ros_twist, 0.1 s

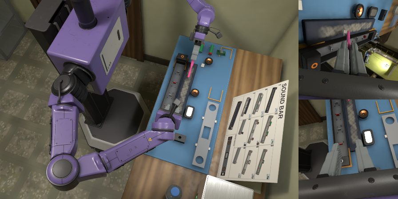R 426 -130 195, 0 72 -69, 100 0 0, 30. L 444 207 118, -1 -75 -66, 0 -66 75, 6. Base. Camera 486 -544 1160, -16 40 -90, 95 31 -2

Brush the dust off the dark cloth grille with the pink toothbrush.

right_twist: {linear: {x: 0.000, y: 0.000, z: 0.000}, angular: {x: 0.00, y: 0.00, z: 0.00}}
right_gripper: {position: 0.030}
left_twist: {linear: {x: 0.002, y: -0.363, z: 0.005}, angular: {x: 0.00, y: 0.00, z: 0.00}}
left_gripper: {position: 0.000}
cmd_vel: {linear: {x: 0.000, y: 0.000}, angular: {z: 0.00}}
